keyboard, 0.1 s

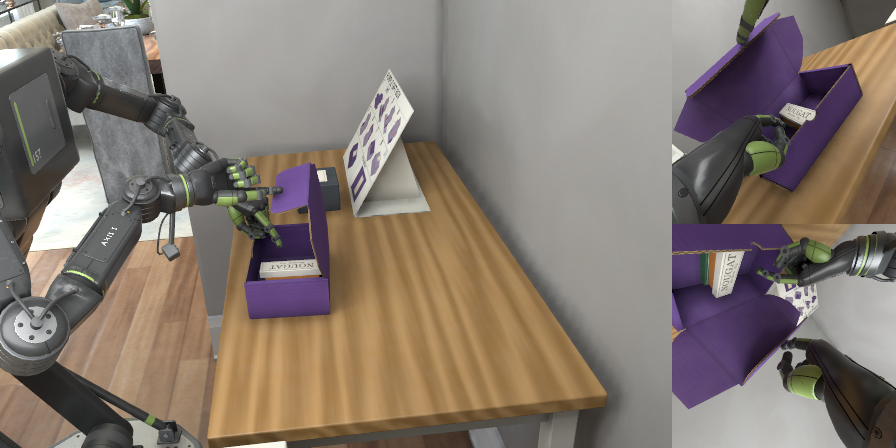R -149 443 1048, 99 -10 -12, 14 24 96, 0, tips 33 78 94, 35 113 120, 6 40 64, -10 38 59, -22 37 55. L -208 641 1200, 21 97 -10, -89 24 40, 0, tips 33 -79 92, 29 -110 121, 5 -40 64, -10 -38 59, -22 -37 54. Base. Camera 701, -3 45 89, 100 6 0

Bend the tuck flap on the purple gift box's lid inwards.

R> d3 f6 index -1 0 0
